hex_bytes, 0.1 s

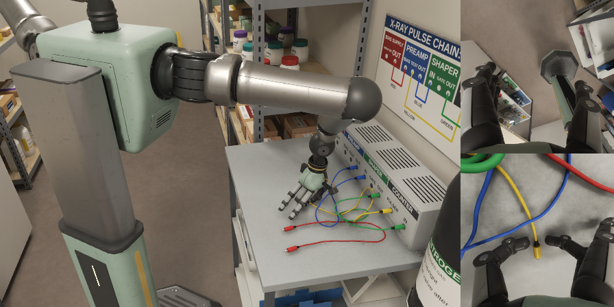R 225 818 955, -10 99 1, -82 -8 -57, 22, tips 0 -21 128, 23 101 131, 0 19 131, -23 102 129. L -466 492 1344, 0 100 0, 88 0 -47, 126, tips 0 76 145, 23 -74 147, 0 -74 147, -23 -74 147. Camera 819, -2 54 84, 100 4 0

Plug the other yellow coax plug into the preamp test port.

800800800800800800D678008147F88007F480C8007E5801800800800800800800800800800000800800800800800800800800800800800800
